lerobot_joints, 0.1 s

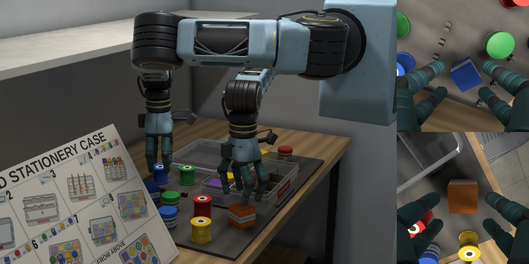R joints 74 -13 -102 90 74 -82 -50, 266 150 88, 0 0 -100, -91 40 0, 51, tips 19 -34 131, 19 33 131, -19 33 131, -19 -33 131. L joints 95 34 -115 91 94 -68 -3, 497 149 110, 0 0 -100, -52 85 0, 39, tips 19 28 131, 19 -28 131, -19 -27 131, -19 28 131. Torso joints 729. Base. Camera -291 1129 580, 54 -79 -30, -83 -56 -1
{"right_j1.pos": 73.9, "right_j2.pos": -13.0, "right_j3.pos": -101.9, "right_j4.pos": 90.1, "right_j5.pos": 73.9, "right_j6.pos": -82.0, "right_j7.pos": -50.3, "right_grip.pos": 45, "right_thumb_x.pos": 18.7, "right_thumb_y.pos": -33.6, "right_thumb_z.pos": 130.8, "right_index_x.pos": 18.6, "right_index_y.pos": 33.3, "right_index_z.pos": 130.9, "right_middle_x.pos": -18.6, "right_middle_y.pos": 33.3, "right_middle_z.pos": 131.0, "right_ring_x.pos": -18.6, "right_ring_y.pos": -33.3, "right_ring_z.pos": 131.1, "left_j1.pos": 94.7, "left_j2.pos": 33.7, "left_j3.pos": -114.7, "left_j4.pos": 91.3, "left_j5.pos": 93.6, "left_j6.pos": -67.7, "left_j7.pos": -2.5, "left_grip.pos": 35, "left_thumb_x.pos": 19.0, "left_thumb_y.pos": 28.0, "left_thumb_z.pos": 130.8, "left_index_x.pos": 18.6, "left_index_y.pos": -27.5, "left_index_z.pos": 130.9, "left_middle_x.pos": -18.6, "left_middle_y.pos": -27.5, "left_middle_z.pos": 130.8, "left_ring_x.pos": -18.6, "left_ring_y.pos": 27.7, "left_ring_z.pos": 130.8, "t1.pos": 728.8, "forward.pos": 0.0, "left.pos": 0.0, "turn_left.pos": 0.0}

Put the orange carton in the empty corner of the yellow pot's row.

{"right_j1.pos": 72.5, "right_j2.pos": -13.5, "right_j3.pos": -104.7, "right_j4.pos": 88.2, "right_j5.pos": 72.9, "right_j6.pos": -79.3, "right_j7.pos": -50.7, "right_grip.pos": 46, "right_thumb_x.pos": 18.7, "right_thumb_y.pos": -33.1, "right_thumb_z.pos": 130.9, "right_index_x.pos": 18.6, "right_index_y.pos": 33.1, "right_index_z.pos": 131.0, "right_middle_x.pos": -18.6, "right_middle_y.pos": 32.9, "right_middle_z.pos": 131.1, "right_ring_x.pos": -18.6, "right_ring_y.pos": -33.5, "right_ring_z.pos": 131.1, "left_j1.pos": 94.7, "left_j2.pos": 33.7, "left_j3.pos": -114.7, "left_j4.pos": 91.3, "left_j5.pos": 93.6, "left_j6.pos": -67.7, "left_j7.pos": -2.5, "left_grip.pos": 35, "left_thumb_x.pos": 19.0, "left_thumb_y.pos": 27.7, "left_thumb_z.pos": 130.8, "left_index_x.pos": 18.6, "left_index_y.pos": -27.4, "left_index_z.pos": 130.9, "left_middle_x.pos": -18.6, "left_middle_y.pos": -27.2, "left_middle_z.pos": 130.8, "left_ring_x.pos": -18.6, "left_ring_y.pos": 27.7, "left_ring_z.pos": 130.8, "t1.pos": 728.9, "forward.pos": -0.2, "left.pos": -0.3, "turn_left.pos": 0.0}
